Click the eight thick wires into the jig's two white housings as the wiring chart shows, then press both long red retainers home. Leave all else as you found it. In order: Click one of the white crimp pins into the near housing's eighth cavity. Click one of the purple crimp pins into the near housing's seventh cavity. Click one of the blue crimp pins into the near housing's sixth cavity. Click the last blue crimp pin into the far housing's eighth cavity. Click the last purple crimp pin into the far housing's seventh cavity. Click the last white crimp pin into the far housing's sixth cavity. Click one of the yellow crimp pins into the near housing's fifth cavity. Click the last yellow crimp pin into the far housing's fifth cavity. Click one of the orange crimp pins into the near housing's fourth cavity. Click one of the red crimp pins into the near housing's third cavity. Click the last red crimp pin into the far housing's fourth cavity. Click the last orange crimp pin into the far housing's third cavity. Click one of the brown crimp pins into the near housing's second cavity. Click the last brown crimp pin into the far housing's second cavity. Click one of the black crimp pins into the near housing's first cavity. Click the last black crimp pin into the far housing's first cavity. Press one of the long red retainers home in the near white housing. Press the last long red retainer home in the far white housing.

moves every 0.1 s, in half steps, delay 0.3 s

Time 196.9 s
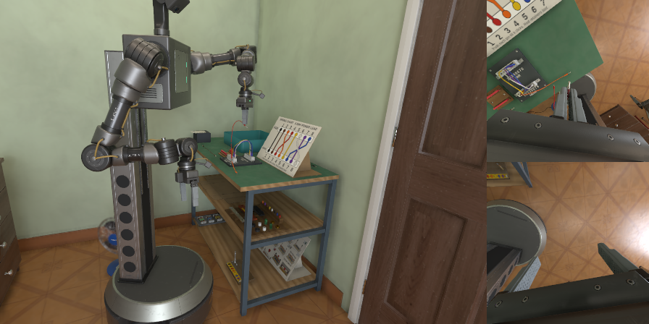C517 R455621500510598480552478418110e377575494 L508557608497600492481492402005e509468671

L499498487497390522500e490524535
L502502484494390518500
L504508483494390515500
L508514481494388513500
L511526481496392509500
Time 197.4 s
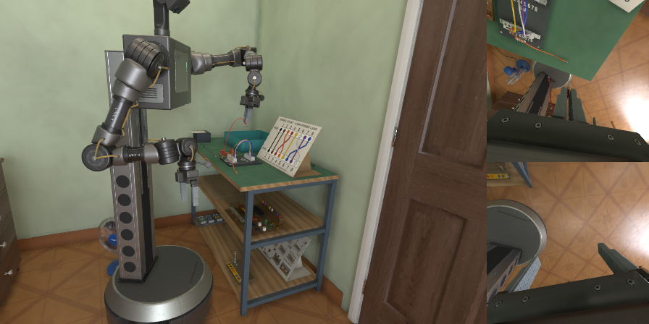C517 R455621500510598480552478418110e377575494 L508556605485597482570498428005e507473676

L510536483495400507500e499534509
L504544491498416503500
L497548500499432502500
L486544512500442500500
L478536521500450500500
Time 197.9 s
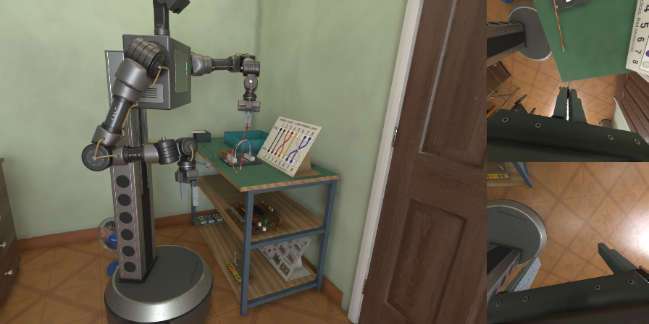C517 R455620500510598480552478418110e377574494 L510563601500596471600503509005e506482680

L469538527503468500500
L465544529506484499500
L462532532506494499500
L461516534506498499500
L464502533
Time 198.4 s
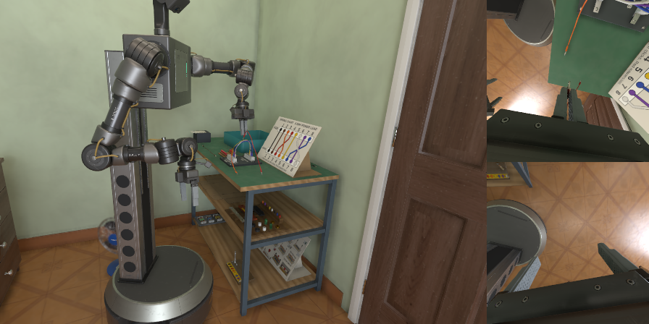C517 R455620500510598480552478418110e377574494 L504574606510596474590502544005e506491682

L471500526503500500500
L484498516
hold
hold
hold
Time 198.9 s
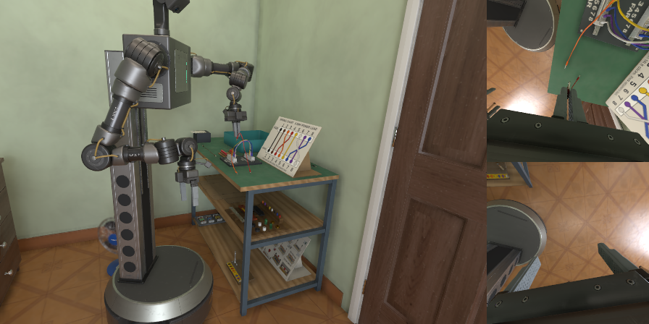C517 R455620500510598480552478418110e377574494 L497576613511597477589500545005e504492685

hold
R500498500 L500502500
R500492500e500494497 Le501496498
R500482500e500482497 Le501494498
R500472500e500472497 Le500494500
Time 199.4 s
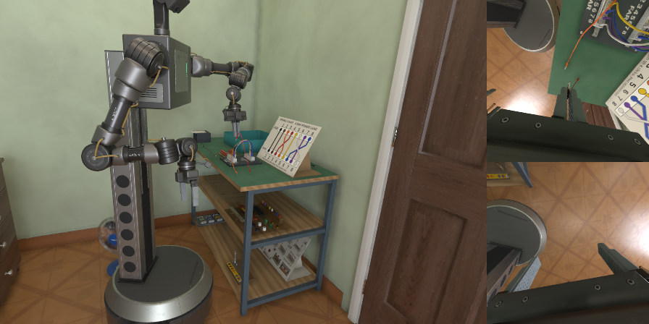C517 R455620500510598480552478418110e377574494 L497576613511597477589500545005e504492686

R500466500e500464500 Le496498502
R500464500e501462498 Le496498502
R500462500e501460498 Le495496504
R500464500e500464497 Le493496503
R500470500e500470500 Le495496504
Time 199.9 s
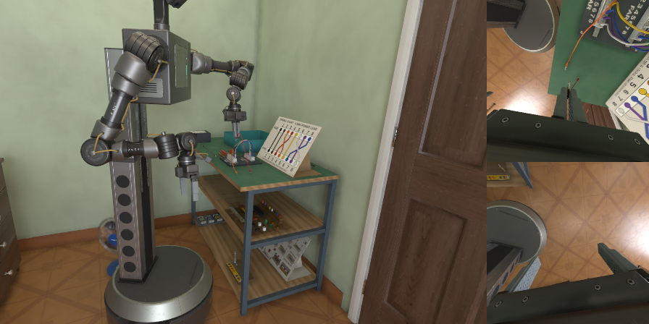C517 R455613500510598480552478418110e377567494 L497576613511597477589500545005e503490686

R500478500e500478500 L498498499
R500488500
hold
hold
hold
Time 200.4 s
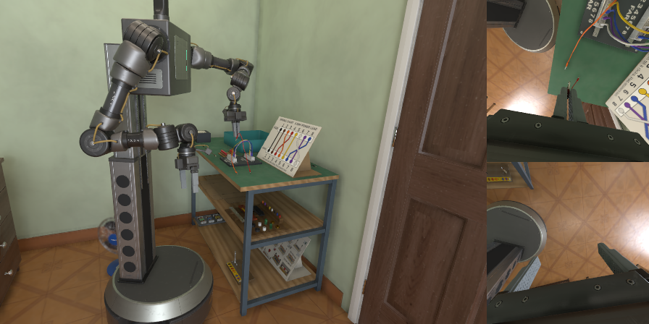C517 R455607500510598480552478418110e377561494 L497576613511597477589500545005e502489686

L496498499
L472500497498500499500
L443502494494500501500
R498500499 L414506493484498516500
L403508502475494531500
L423510539470492532500
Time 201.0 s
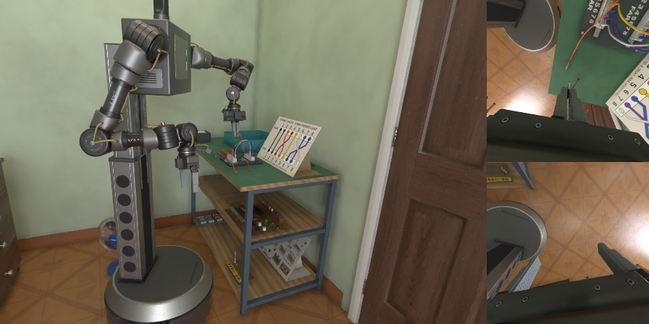C517 R455607500510598480552478418110e377561494 L493576613511596476589500545005e502491686

L455510576472494519500
L484510602480498500500
L499508608489504485500
L507514603496508470500
L509522602499510460500
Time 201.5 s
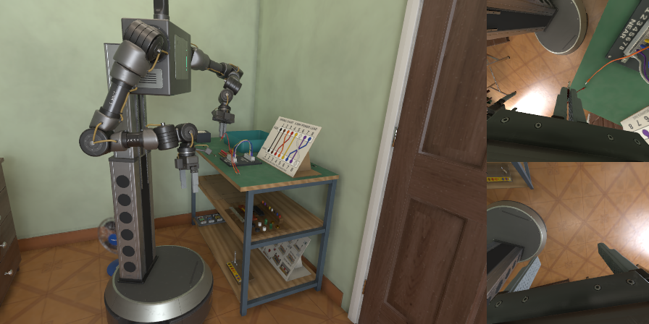C517 R455607500510598480552478418110e377561494 L476578622495590458585526546005e474496713

L502538597497512456500
L499550595493512458500
L509564587486508465500
L524570573479504478500
L544570549473498490500
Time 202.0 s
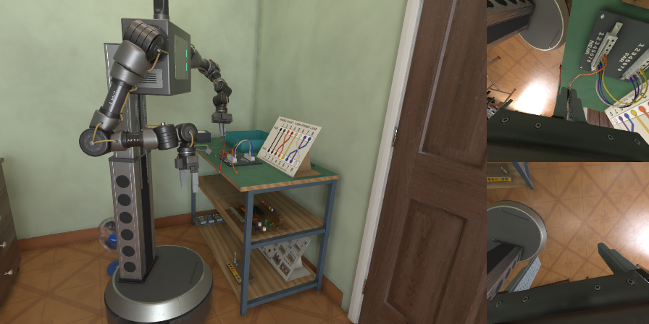C517 R455607500510598480552478418110e377561494 L477584647517587453593503538005e441489728

L554566524473496500500e547548482
L551552504482496504500e551544480
L538536495e542532483
L517520493
hold
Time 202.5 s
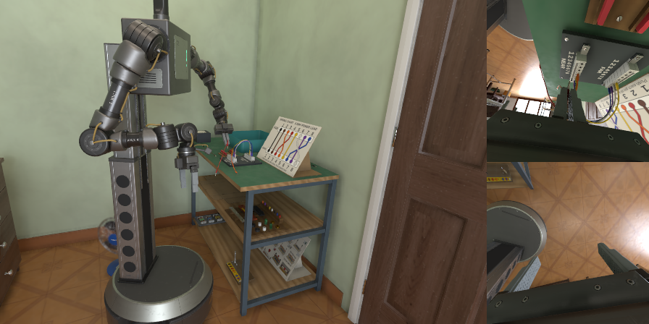C517 R455607500510598480552478418110e377561494 L486601660526573437593499537005e445496726

hold
hold
hold
L500504500
R500500500 L500508500
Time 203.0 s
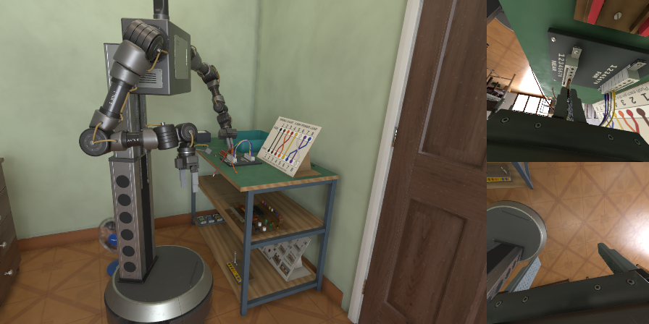C517 R455607500510598480552478418110e377561494 L489604660526573436593500538005e448498725

L500512500
L499512502
L499512502
L500510500
L501510498
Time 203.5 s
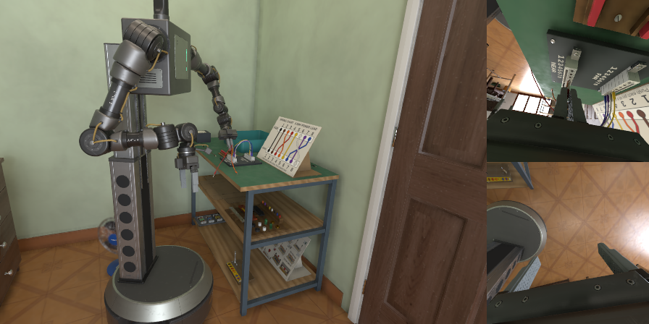C517 R455607500510598480552478418110e377561494 L489606660526573436593500538005e449500724

L501508498
hold
L500502500500498500500
hold
hold
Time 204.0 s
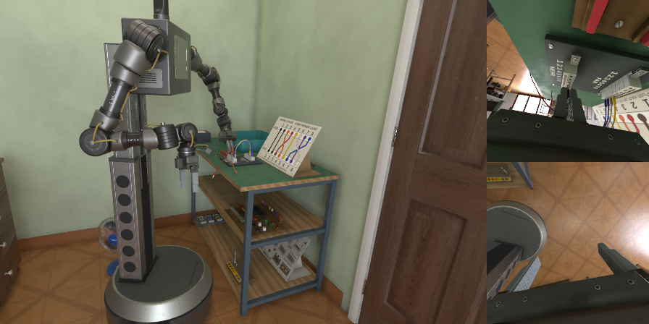C517 R455607500510598480552478418110e377561494 L489609660526573436593500538005e449501723

L500502500
L500506500
L500510500
L499512502
L499514502
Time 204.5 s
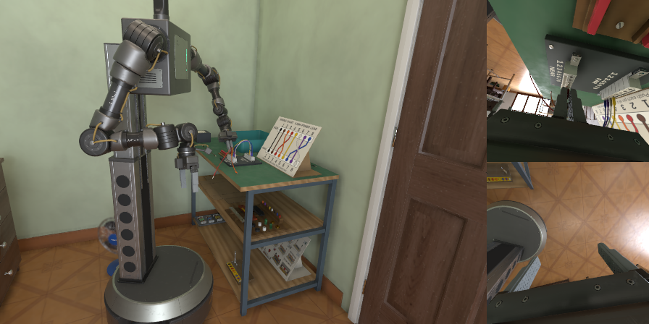C517 R455607500510598480552478418110e377561494 L489609660527572436592500539005e449501723

L498514503
L498518503
L498520503
L498518503
hold
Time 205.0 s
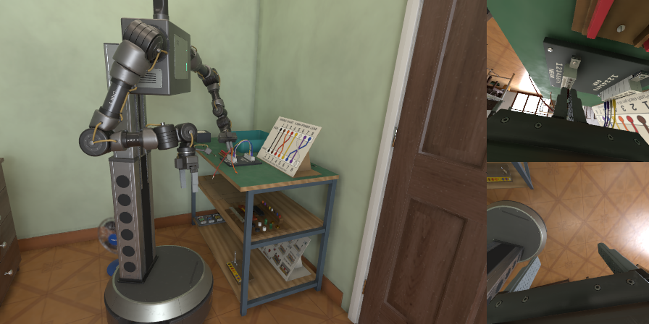C517 R455607500510598480552478418110e377561494 L489611660527572436592500539005e450503723

L498512503
hold
hold
L499506502502500501500
L500502500500500500510
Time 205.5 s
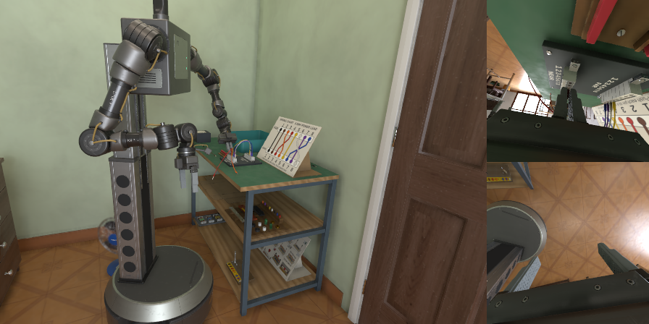C517 R455607500510598480552478418110e377561494 L489611660527571435592500538005e450504722

L500500500500500500509
hold
hold
L499496504501500506500
L499478536504500530500
L498452568507504552500
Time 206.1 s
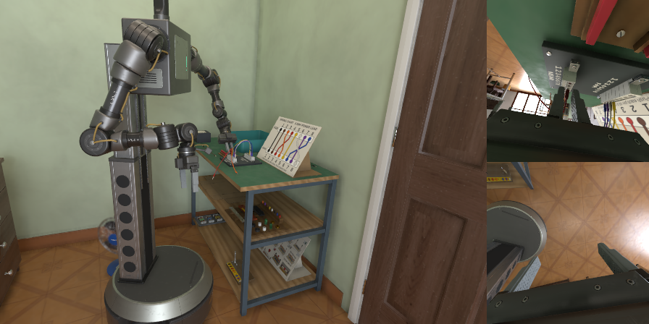C517 R455607500510598480552478418110e377561494 L489611660527571435592500538014e450504723

L499416578511512560500
L496396561513524554500
L495408531513550534500
L493438500507576515500e592476467
L492466477496594499500
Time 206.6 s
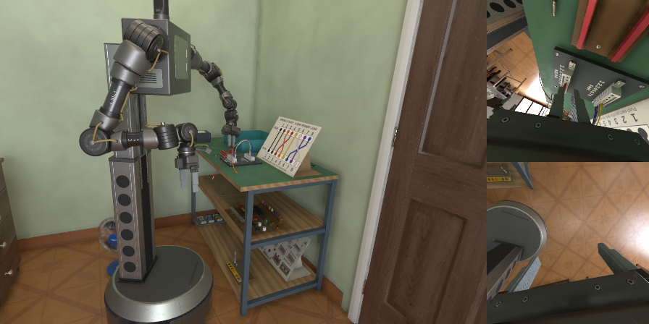C517 R455607500510598480552478418110e377561494 L488597673495580440590530533014e452491725

L493478468485600490503
L489482457476604483500
L484484450467602474500
L480486442462600468500
L479492436458596463500e540488472
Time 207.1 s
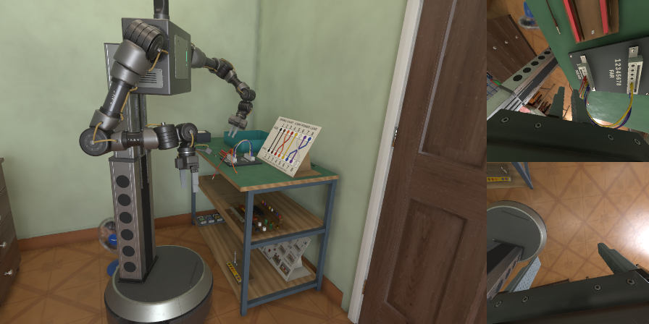C517 R455607500510598480552478418110e377561493 L486587669457579456588527461017e474488715

L479500433459594458500
L475508431459592454500
L474516430462590451500
L472522429463592449500
L470526425468592448500
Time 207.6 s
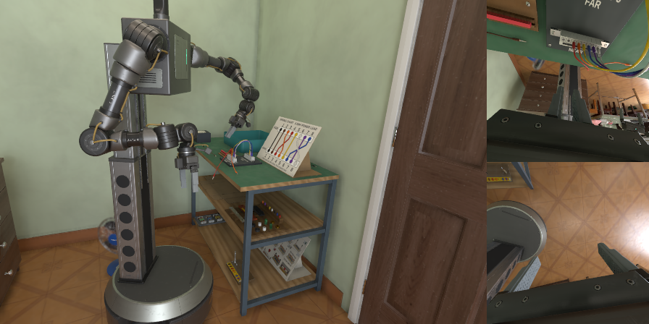C517 R455607500510598480552478418110e377561494 L481586653452582469528481406017e484487708

L468528424474592447503e540522457
L468530424483594448500e555530436
L467532425492598450500e564550410
L466536427502600455500e570576378
L468538431511600461504e574582337
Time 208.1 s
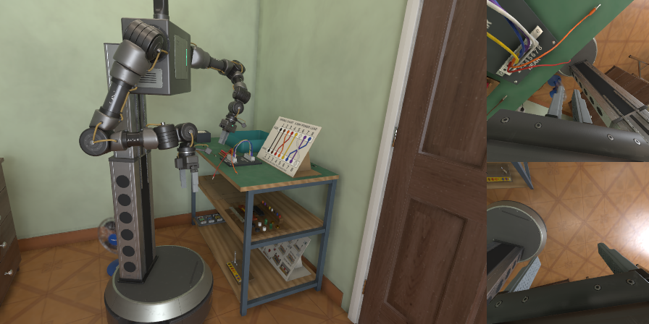C517 R455607500510598480552478418110e377561494 L473593634470593480441465427017e493492698

L476546441521600471500e571576293
L482554456529598479500e553564267
L493562473538594488500
L499568484544586497500e493550289
L502574497546568501500e473544317
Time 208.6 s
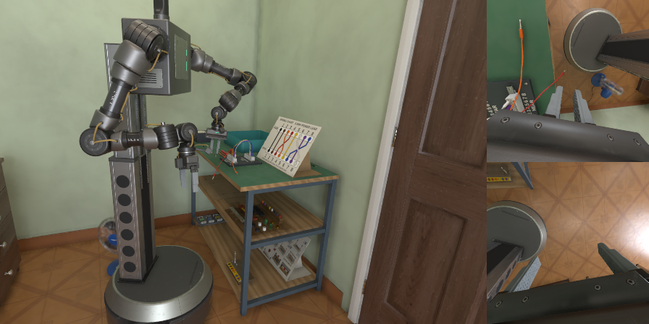C517 R455607500510598480552478418110e377561494 L466604619493600507400493502021e509510655

L505574503542548503500e458548362
L505564511528526503500e464546430
L504546512
L502526511501500498500
L503510507
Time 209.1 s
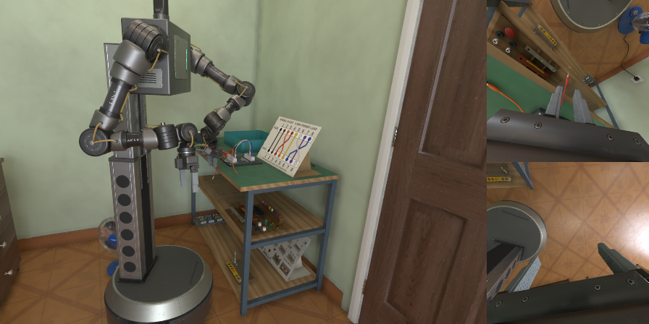C517 R455607500510598480552478418110e377561494 L466622617505591540415483550021e503523617

L500502503
hold
hold
L500520510501500498495
L500540517502502497500
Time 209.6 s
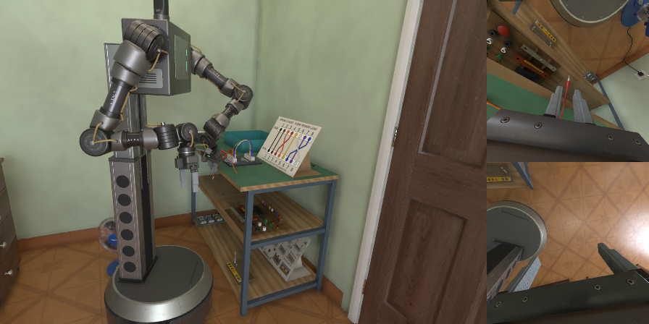C517 R455607500510598480552478418110e377561494 L466625618506591541415483550021e502525617

L500544520
L502532514501500498500e483526517
L503522510e487522522
L501516506e489520519
Le494512513
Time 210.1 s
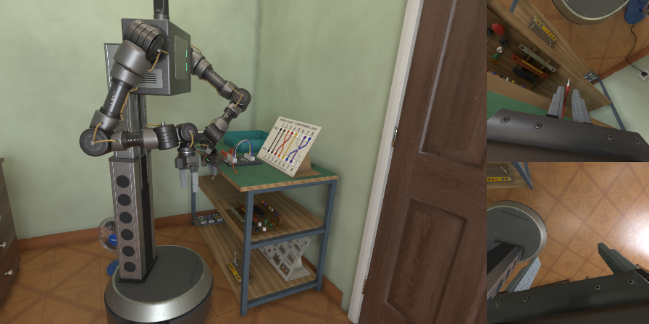C517 R455607500510598480552478418110e377561494 L467632622508590542415484550016e499530620

hold
L500500500
L500500500500500500484
hold
hold
hold
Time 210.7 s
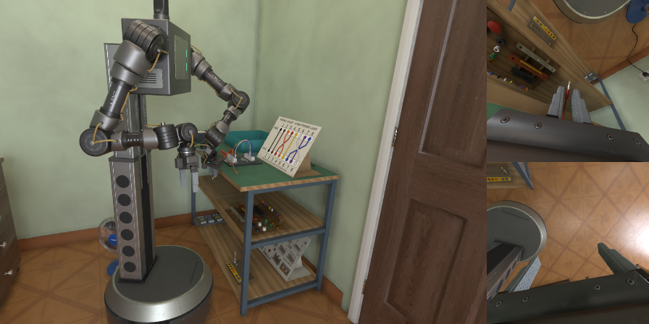C517 R455607500510598480552478418110e377561494 L467635622508590542415484550016e497533622

hold
hold
L500470497491496499500
L501438498478490497500
L509404501459478495500
L515388503445468498500
